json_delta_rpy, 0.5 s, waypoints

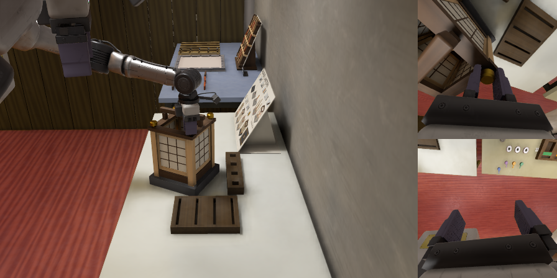R 319 -227 689, 0 0 -100, 9 -100 0, 94. L 543 370 269, 0 0 -100, 9 -100 0, 25. Base. Camera 435 -863 854, 12 88 -45, 99 -15 -2

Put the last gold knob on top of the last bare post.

{"right": {"position": {"x": 0.0, "y": -0.2, "z": 0.1}}, "left": {"rotation": {"roll": 0.0, "pitch": 0.0, "yaw": -0.4}, "grip": 0.43}}
